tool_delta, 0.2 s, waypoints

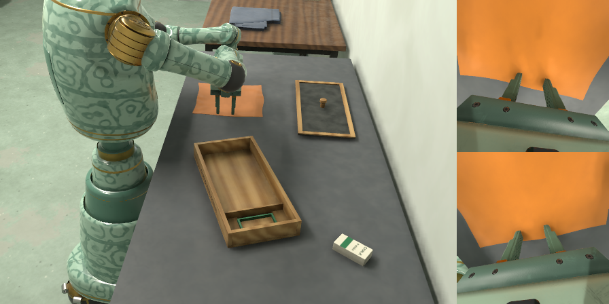R 11 883 1560, 0 100 -1, 100 0 -3, 44. L 20 883 1782, 0 100 -1, -100 0 2, 44. Base. Camera 897, 1 57 82, 100 -2 0

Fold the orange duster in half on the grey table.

R501502503500501502491 L500499502500500500493 B500500500
